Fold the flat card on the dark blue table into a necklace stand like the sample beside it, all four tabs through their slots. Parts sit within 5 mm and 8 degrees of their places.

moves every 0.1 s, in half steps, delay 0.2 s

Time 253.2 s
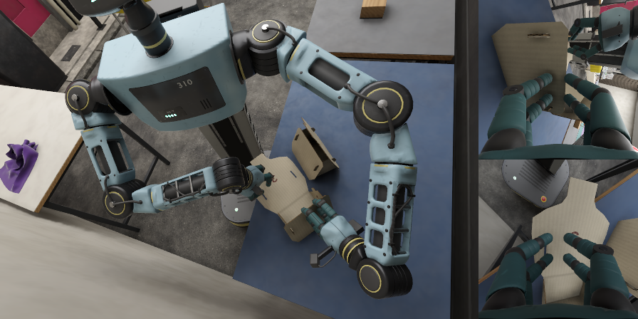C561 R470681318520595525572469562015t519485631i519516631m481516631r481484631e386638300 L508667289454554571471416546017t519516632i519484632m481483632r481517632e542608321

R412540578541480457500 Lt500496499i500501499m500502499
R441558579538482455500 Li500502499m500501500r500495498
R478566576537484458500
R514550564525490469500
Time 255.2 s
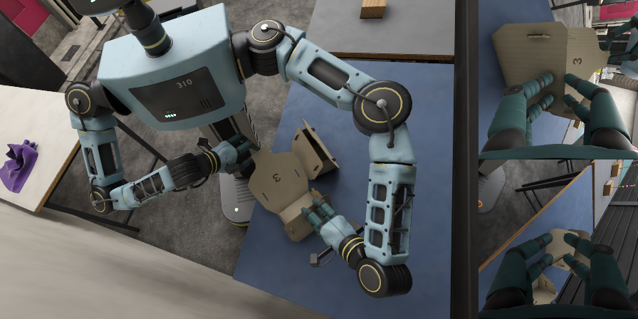C561 R471653333558565550549424542015t519484631i519516631m481516631r481484631e367645306 L508667289454554571471416546015t519516632i519484631m481484631r481516631e542608321

R573444412500524498500
R572460410500524498500
R571474412500524498500r500501500
R564488420500522500500 Lr500494498
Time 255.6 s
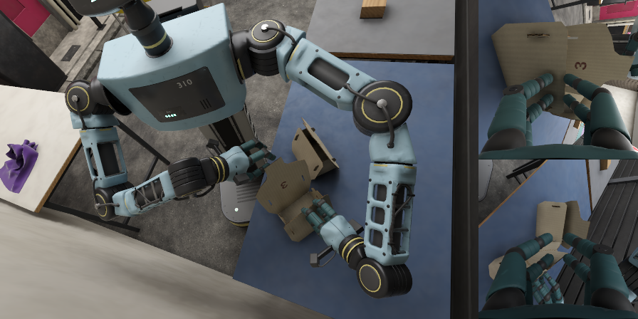C561 R483642318564564542554424535015t519484631i519516631m481516631r481485631e377639300 L508667289454554571471416546015t519515631i519484631m481484631r481516631e542608321

R558496428500518500500
R546502439498514499500
R538506447
R529510458
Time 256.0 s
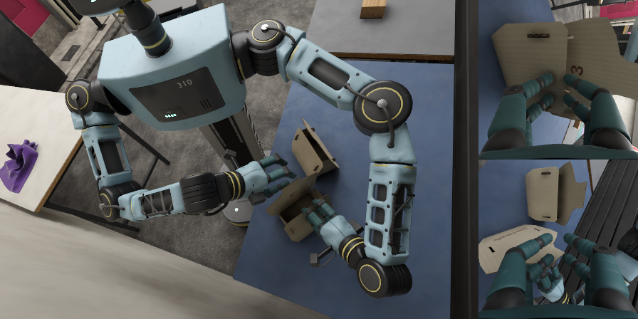C561 R494639304568564535558424528015t519484631i519516631m481516631r481485631e386634298 L508667289454554571471416546015t519515631i519484631m481484631r481516631e542608321

R522510464 Lt500497499
R517510471r500499500 Lt500497500
R513508476
R508506483
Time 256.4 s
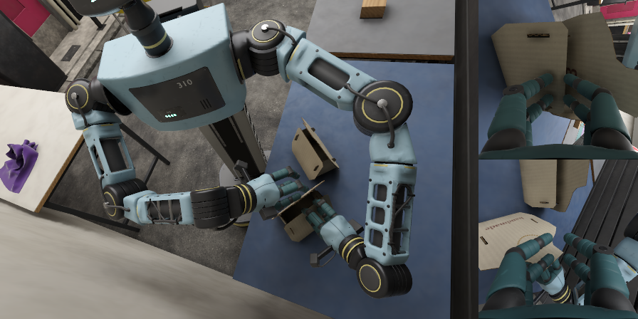C561 R499640297569564533558423527015t519484631i519516631m481516631r481485631e391631298 L508667289454554571471416546015t519515631i519484631m481484631r481516631e542608321

R506504490
R500500500 Li500500501r500493499
R494498508
hold
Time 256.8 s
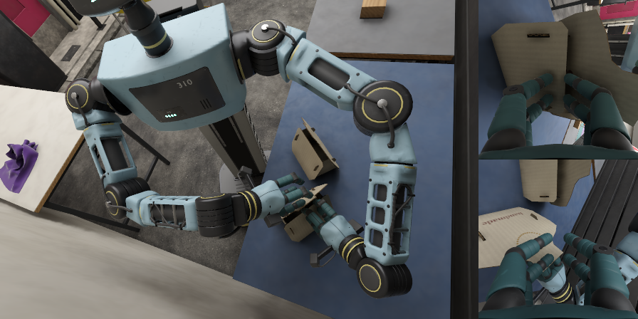C561 R501641294569564532558423527015t519484631i519516631m481516631r481485631e394630298 L508667289454554571471416546015t519516631i519484631m481484631r481516631e542608321

R494498508 Lt500496499
Lr500493498
hold
Li500499500
